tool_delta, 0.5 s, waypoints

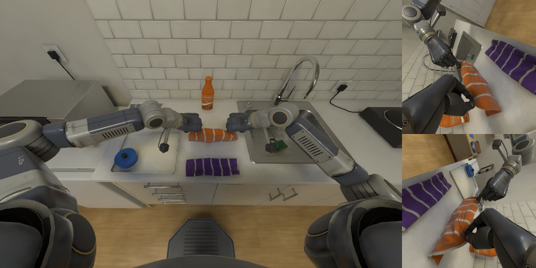R 142 473 397, 0 86 52, -100 0 0, 0, tips 12 44 124, 17 54 126, 6 45 63, -10 43 56, -22 42 51. L -35 473 396, 0 86 51, -100 0 0, 0, tips 15 -40 125, 18 -55 127, 7 -45 63, -10 -43 56, -22 -42 51. Base. Head 0 52. Camera 1540, 0 78 62, 100 0 0

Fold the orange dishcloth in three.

R549500519500503500501t505520491i503478489m500500500r500500500l500500500 L547500520500502500501t502484494i501518493m500500501r500500500l501501501 B500500500
